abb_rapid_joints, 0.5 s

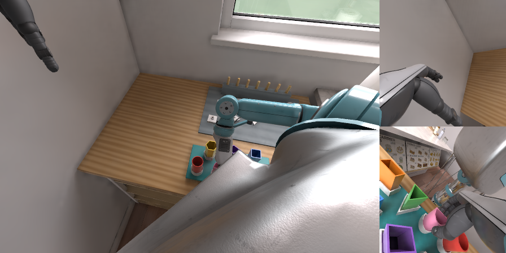R joints -7 57 -18 118 85 -89 -102, 194 -284 94, 2 2 -100, -68 74 1, 36, tips 15 21 124, 21 73 125, 5 73 126. L joints 104 5 -69 88 64 -105 74, 472 -27 499, 0 0 -100, -100 0 0, 96, tips 15 12 123, 21 -106 124, 4 -106 125. Torso joints 472. Base. Head -40 54. Camera 82 -47 659, 45 -38 -81, -64 -77 0
T_ROB_R: MoveAbsJ [-7.3,57.1,-18.4,118.1,84.9,-89.2,-102.2], vmax, fine, tool0;
T_ROB_R: g_MoveTo 36.2;
T_ROB_R: Set_thumb [15.1,21.3,124.2];
T_ROB_R: Set_index [21.3,72.6,125.4];
T_ROB_R: Set_middle [4.6,72.6,125.5];
T_ROB_L: MoveAbsJ [104.0,5.4,-69.4,87.7,63.5,-105.4,74.2], vmax, fine, tool0;
T_ROB_L: g_MoveTo 96.0;
T_ROB_L: Set_thumb [15.2,12.0,123.1];
T_ROB_L: Set_index [21.2,-105.7,124.2];
T_ROB_L: Set_middle [4.1,-106.2,125.3];
Set_torso [471.9];
Set_base [0.0,0.0,0.0];
Set_head [-39.9,53.9];

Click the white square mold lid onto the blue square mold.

T_ROB_R: MoveAbsJ [-12.3,64.1,-4.1,117.7,96.8,-84.7,-92.4], vmax, fine, tool0;
T_ROB_R: g_MoveTo 29.7;
T_ROB_R: Set_thumb [15.0,24.5,124.2];
T_ROB_R: Set_index [21.4,69.0,125.4];
T_ROB_R: Set_middle [3.9,68.8,125.5];
T_ROB_L: MoveAbsJ [104.0,5.4,-69.4,87.6,63.5,-105.4,74.1], vmax, fine, tool0;
Set_base [-0.1,0.1,0.0];
Set_head [-39.7,53.8];
